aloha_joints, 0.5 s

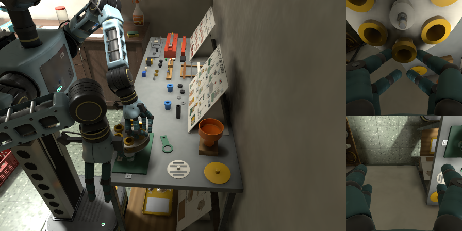R joints -15 106 30 106 -70 99 114, 404 -401 1147, 0 0 -100, 0 100 0, 112, tips 19 -66 131, 19 66 131, -19 66 131, -19 -66 131. L joints 131 -12 -125 91 -62 44 153, 442 -128 1028, 31 -15 -94, 42 91 -1, 32, tips 18 24 131, 19 -24 131, -19 -12 127, -19 12 127. Torso joints 740. Base. Camera 588 -749 1631, -5 77 -64, 100 6 0
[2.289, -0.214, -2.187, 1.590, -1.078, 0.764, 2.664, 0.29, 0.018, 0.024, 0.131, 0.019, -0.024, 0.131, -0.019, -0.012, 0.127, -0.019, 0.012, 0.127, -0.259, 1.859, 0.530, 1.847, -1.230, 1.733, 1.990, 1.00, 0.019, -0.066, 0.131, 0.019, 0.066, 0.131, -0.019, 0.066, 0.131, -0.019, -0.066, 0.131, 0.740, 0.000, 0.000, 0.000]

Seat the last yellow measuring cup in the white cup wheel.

[2.263, -0.199, -2.174, 1.593, -1.101, 0.743, 2.571, 0.15, 0.018, 0.015, 0.129, 0.019, -0.011, 0.127, -0.019, -0.012, 0.127, -0.019, 0.012, 0.127, -0.258, 1.858, 0.529, 1.848, -1.231, 1.733, 1.990, 1.00, 0.019, -0.066, 0.131, 0.019, 0.066, 0.131, -0.019, 0.066, 0.131, -0.019, -0.066, 0.131, 0.740, 0.000, 0.000, 0.000]
